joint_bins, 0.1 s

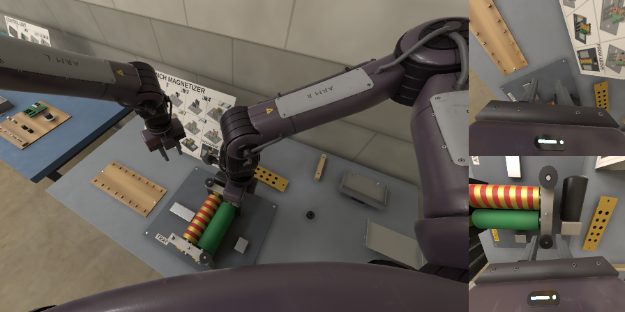R joints 104 21 -114 118 -67 2 123, 364 -50 976, 0 0 -100, 88 -47 0, 36. L joints 122 16 -145 94 -44 27 -170, 528 150 1002, 1 0 -100, 43 -90 0, 36. Torso joints 810. Base. Camera 130 -8 1511, 58 -7 -81, -12 -99 0

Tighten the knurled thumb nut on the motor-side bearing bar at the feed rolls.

132 126 124 129 133 130 88 83 128 128 128 128 128 128 128 84 128 128 128 128
